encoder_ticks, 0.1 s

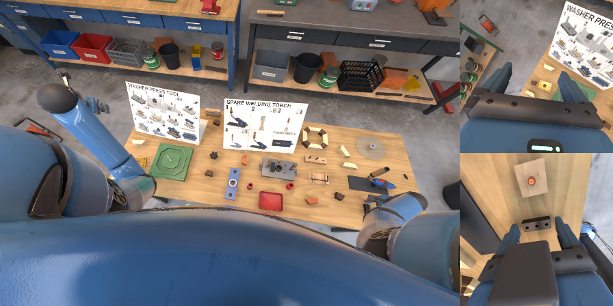R joints 62 33 36 0 -69 29, 323 -665 27, 0 0 -100, -100 2 0, 74. L joints 48 20 127 0 -107 150, 420 588 427, 43 48 -77, 38 -87 -32, 94. Torso joints 838. Base. Camera 91 10 923, 43 7 -90, 17 -99 0
2749,2425,2456,2048,1260,2383,74,2589,2271,3496,2045,831,3755,94,838,0,0,2048

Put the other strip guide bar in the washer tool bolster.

2749,2435,2422,2048,1284,2384,74,2590,2271,3495,2045,831,3755,94,838,0,0,2048
